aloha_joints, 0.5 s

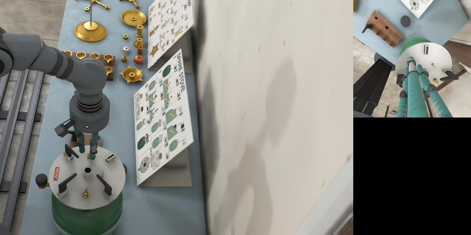R joints 43 -61 22 105 -16 61 -84, 505 6 295, 1 1 -100, 100 -7 1, 27. Torso joints 831. Camera 568 -783 1391, 13 64 -76, 99 -3 15
[0.743, -1.067, 0.376, 1.841, -0.280, 1.072, -1.473, 0.21, 0.831]

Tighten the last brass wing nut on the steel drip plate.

[0.766, -1.098, 0.409, 1.854, -0.264, 1.016, -2.278, 0.21, 0.831]
